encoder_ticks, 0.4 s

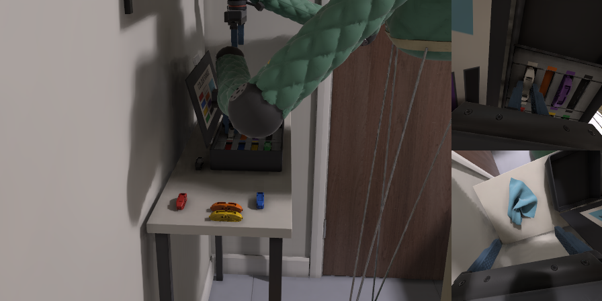R joints 16 46 -10 115 53 -114 27, 644 -450 255, 0 0 -100, 0 100 0, 110. L joints 44 21 -77 102 -133 93 -9, 595 -82 61, 0 0 -100, -100 -10 0, 17. Torso joints 931. Base. Camera 274 1470 593, 20 -91 -35, -98 -21 -2
2224,2577,1933,3353,2654,755,2352,110,2547,2282,1172,3212,534,3105,1944,17,931,0,0,2048

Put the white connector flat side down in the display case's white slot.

2224,2577,1933,3354,2654,754,2353,110,2546,2282,1171,3211,534,3105,1944,32,931,0,0,2048
